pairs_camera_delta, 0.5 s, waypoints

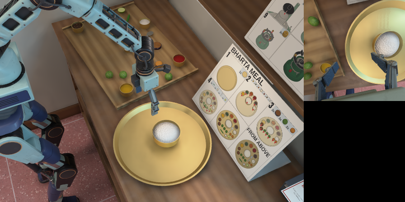R -22 0 1349, 1 61 79, 49 69 -54, 118. Base. Camera 1151, -1 -62 -79

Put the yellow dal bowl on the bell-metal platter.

position x=-82 y=-83 z=+78 rotation rx=+0.1 ry=-3.3 rz=-3.7 | base forward=+0 left=+0 turn_left=+0.0
